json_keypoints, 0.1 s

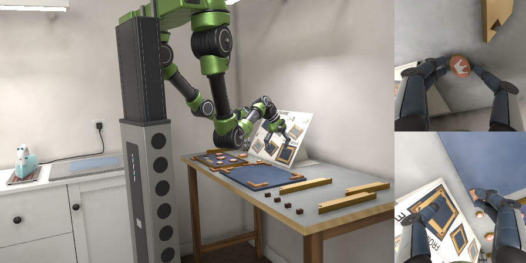R 535 -115 942, 0 1 -100, -84 54 1, 54, tips 0 -36 145, 12 35 146, -12 35 146. L 713 308 861, 0 0 -100, 57 82 0, 50, tips 0 34 145, 12 -33 147, -12 -33 147. Base. Camera -621 -1159 1292, 54 83 -15, 83 -56 -6
{"right": {"points": [535.0, -115.8, 1062.3, 565.5, -135.1, 942.1, 503.6, -95.1, 942.5], "thumb": [0.0, -35.9, 145.2], "index": [11.5, 34.9, 146.5], "middle": [-11.5, 34.8, 146.4]}, "left": {"points": [713.5, 307.7, 980.8, 733.4, 336.6, 860.8, 693.3, 279.4, 860.8], "thumb": [0.0, 34.4, 145.1], "index": [11.5, -32.6, 146.7], "middle": [-11.5, -32.6, 146.7]}, "base": [0.0, 0.0, 0.000]}

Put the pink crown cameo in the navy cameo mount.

{"right": {"points": [535.1, -115.8, 1062.3, 565.7, -135.2, 942.0, 503.6, -95.0, 942.5], "thumb": [0.0, -35.7, 145.3], "index": [11.5, 35.7, 146.5], "middle": [-11.5, 35.3, 146.5]}, "left": {"points": [713.3, 307.6, 980.5, 731.7, 334.6, 860.5, 694.5, 281.2, 860.5], "thumb": [0.0, 30.4, 145.1], "index": [11.5, -27.6, 146.7], "middle": [-11.5, -27.6, 146.7]}, "base": [-0.2, -0.1, 0.000]}
